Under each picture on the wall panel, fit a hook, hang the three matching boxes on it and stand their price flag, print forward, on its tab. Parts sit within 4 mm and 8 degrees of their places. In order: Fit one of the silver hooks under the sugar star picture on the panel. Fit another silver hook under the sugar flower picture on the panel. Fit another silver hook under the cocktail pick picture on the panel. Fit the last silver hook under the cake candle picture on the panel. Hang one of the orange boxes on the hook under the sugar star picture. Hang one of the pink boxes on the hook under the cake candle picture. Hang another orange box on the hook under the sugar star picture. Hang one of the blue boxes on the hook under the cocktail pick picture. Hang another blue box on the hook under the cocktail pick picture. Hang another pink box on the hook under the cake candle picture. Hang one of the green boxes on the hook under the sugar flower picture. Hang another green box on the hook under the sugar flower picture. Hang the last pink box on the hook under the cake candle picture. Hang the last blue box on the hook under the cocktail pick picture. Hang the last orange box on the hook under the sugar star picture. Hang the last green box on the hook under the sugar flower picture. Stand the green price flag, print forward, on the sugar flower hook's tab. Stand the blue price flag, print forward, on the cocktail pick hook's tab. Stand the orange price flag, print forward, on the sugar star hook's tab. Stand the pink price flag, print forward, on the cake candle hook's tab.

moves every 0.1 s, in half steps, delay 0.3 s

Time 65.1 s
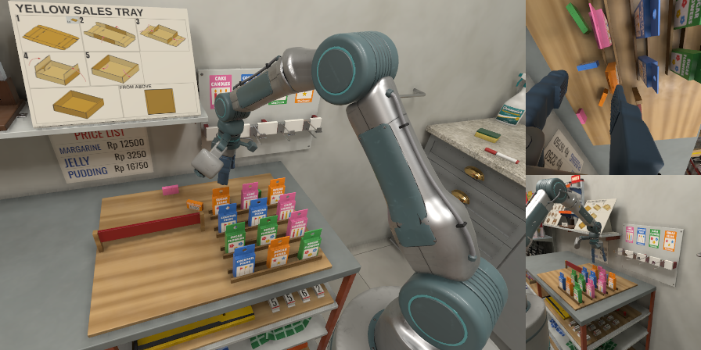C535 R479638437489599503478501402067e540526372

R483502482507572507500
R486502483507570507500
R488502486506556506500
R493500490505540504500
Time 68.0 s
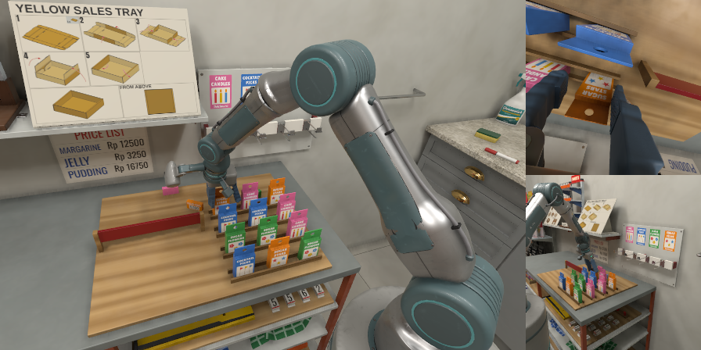C535 R472655432492597523406500466067e531530369

hold
hold
R503498498
R503494498
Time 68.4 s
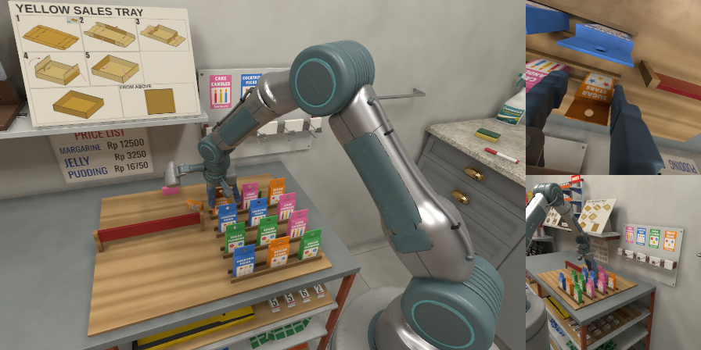C535 R472656432492597523406500466063e531530369

R504468499
R505438504
R515414519
R527408537
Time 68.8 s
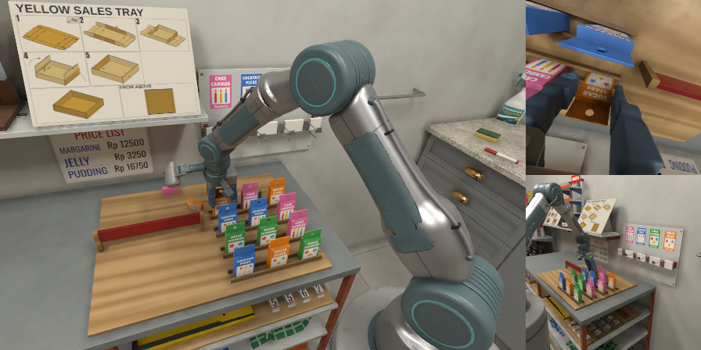C535 R473656432492597523406500466054e531530369

R541410550
R554422555
R571448556
R586472556
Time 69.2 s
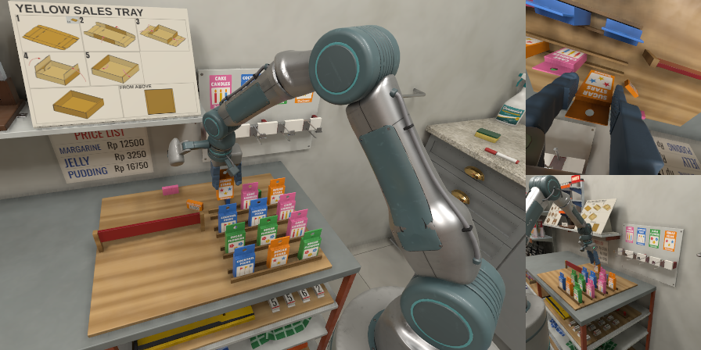C535 R476637438492597523406500466054e538524366

R594492555
R599504554
R598510552
R596510554
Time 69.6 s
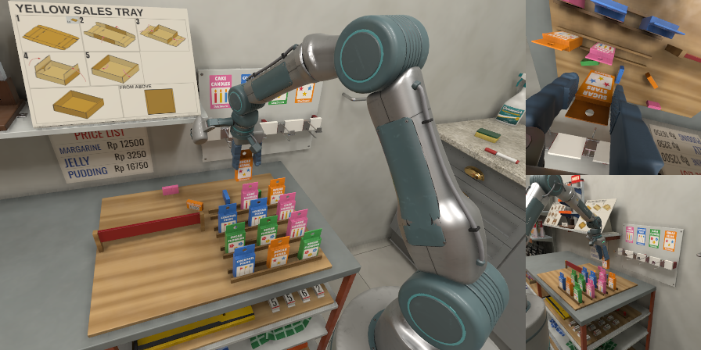C535 R492628450491597523406500466054e547520368

R594510555502500499500
R594510557
R592510559
R591510560
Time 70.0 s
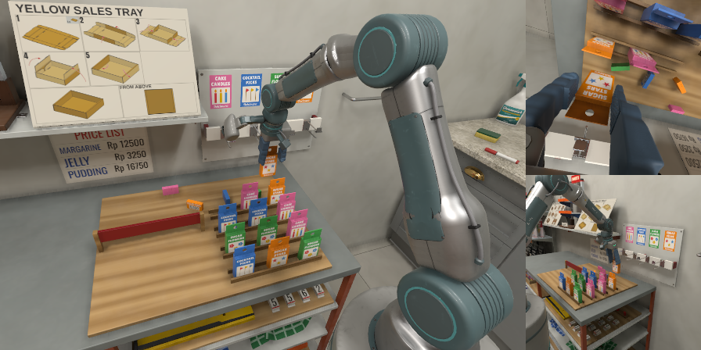C535 R510630460491597522406499466054e556519373

R591510560
R591510560502500499500
R591510560
R591510560
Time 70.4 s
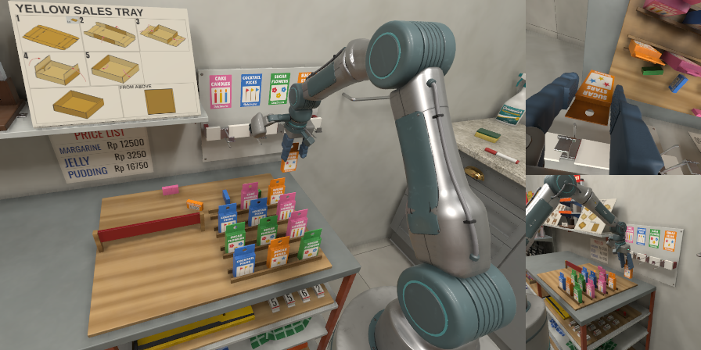C535 R533633475491597522406499465054e564522381

R582510558
R568508555
R536502546
R507496532
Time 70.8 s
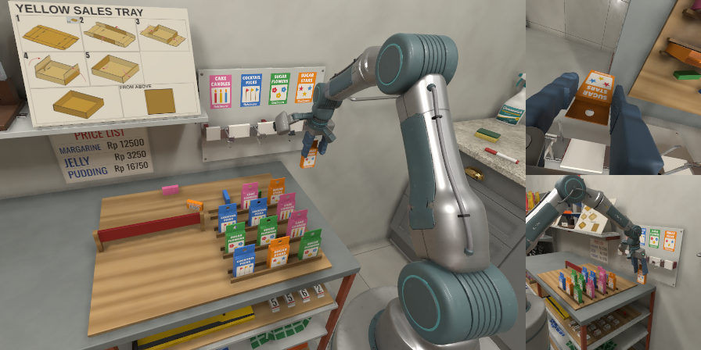C535 R550636487491597523406499465054e572527389

R493494514
hold
hold
R501498497
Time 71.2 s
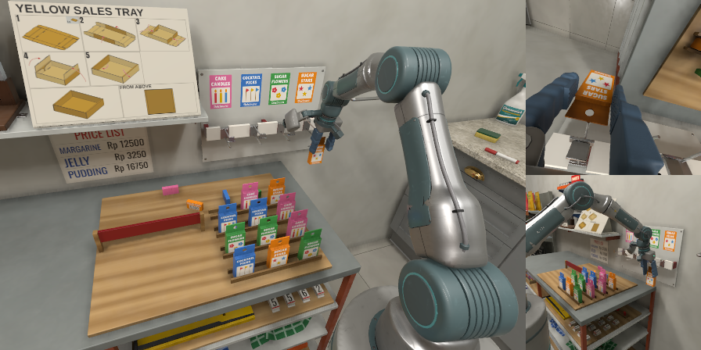C535 R559637498491597523406499465054e576534396

hold
hold
hold
hold
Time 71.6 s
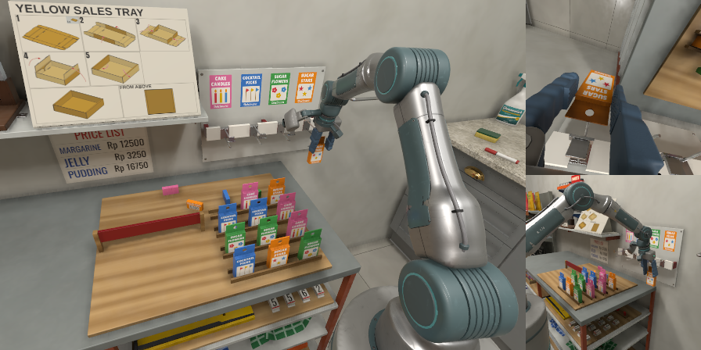C535 R559637498491597523406500465054e576534397

R498496497
R497496495
R497496495
hold
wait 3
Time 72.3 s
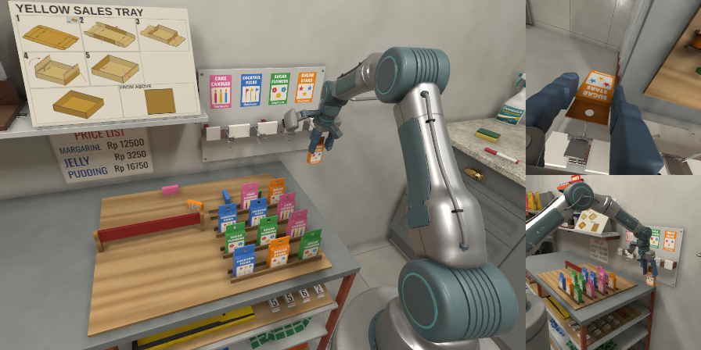C535 R559637498491597523406500465054e576534396

hold
R494496516
R487494535503500501500
R480498549
R476498554
R474498558
R475496560
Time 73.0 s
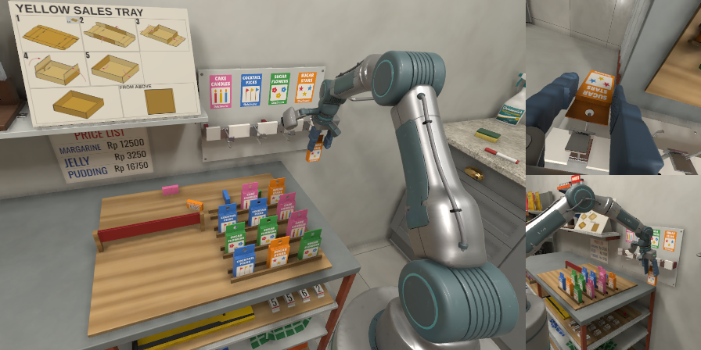C535 R558637502491597524406500465054e575537399

R481500547
R487502528
R495500511
hold
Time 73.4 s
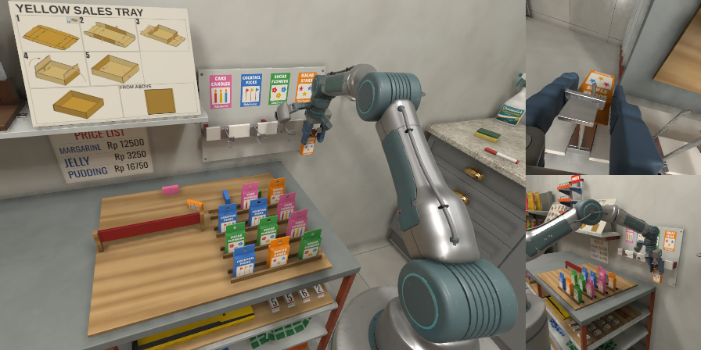C535 R553637513491597524406500465054e572551408

hold
hold
R499498498500500500510
hold
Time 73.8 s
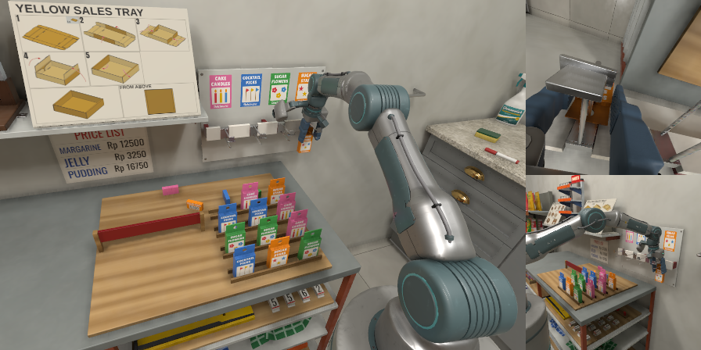C535 R551638519491597524406500465054e571557411

hold
hold
R501494490
R508488468
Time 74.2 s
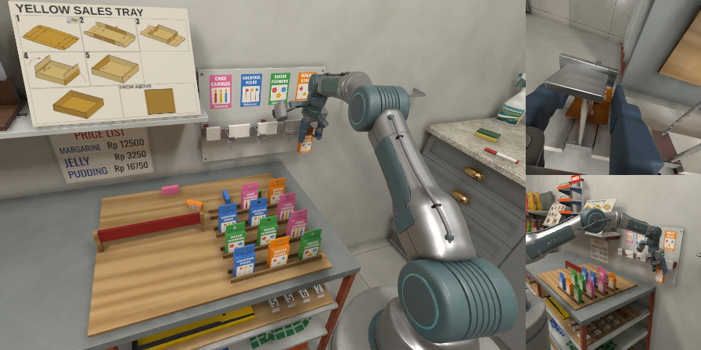C535 R551638519491597524406500465064e571557411

R514474445500494500504
R514448438496470498500
R510428440492446496500
R507420450490432492500
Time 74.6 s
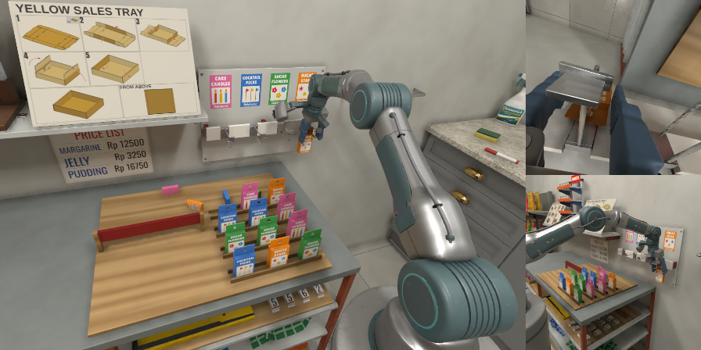C535 R551638518491597524406500465064e572553409

R502418453491426489500
R497422452491424489500
R494430444492424488500
R488440436494424487500
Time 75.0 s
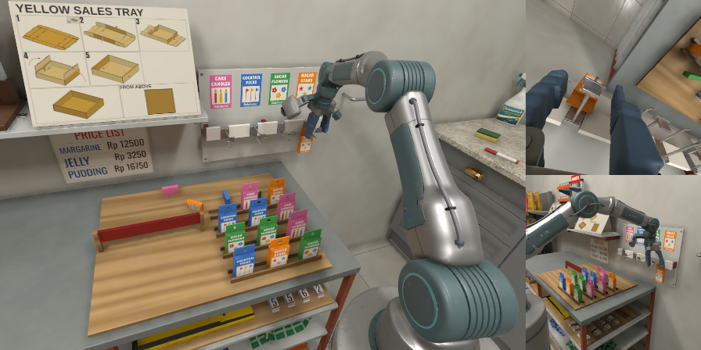C535 R554624505487598516423500436068e575541402

R481452428494426487500
R473468420497426488500
R465482412498426487500
R460496411501426487500
